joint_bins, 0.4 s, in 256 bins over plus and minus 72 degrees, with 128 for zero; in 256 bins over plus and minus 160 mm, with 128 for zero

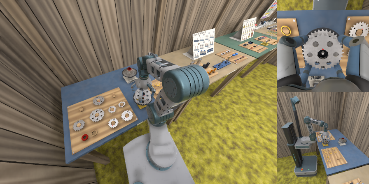R joints 15 -18 -20 136 0 64 -53, 438 -28 120, 0 0 -100, 55 84 0, 119, tips 0 -69 157, 69 0 158, 0 69 158, -69 0 158. Torso joints 551. Base. Camera 14 140 673, 62 -19 -76, -30 -95 0

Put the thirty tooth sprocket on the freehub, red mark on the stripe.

128 128 129 129 128 126 128 165 128 128 128 128 128 128 128 128 128 128 128 128 128 128 128 128
